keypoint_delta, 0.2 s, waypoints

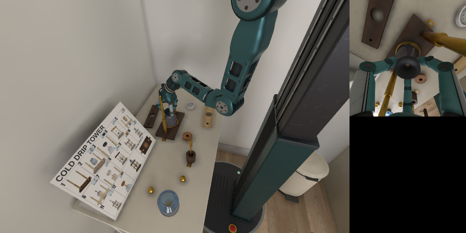R -74 637 696, -1 100 0, 98 1 -22, 52, tips 0 -35 152, 30 17 152, -29 17 152. Base. Camera 1474, -5 70 71, 100 7 0

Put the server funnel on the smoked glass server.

R500502500496500501504499499t500499500i501501500m499500500 B500500500
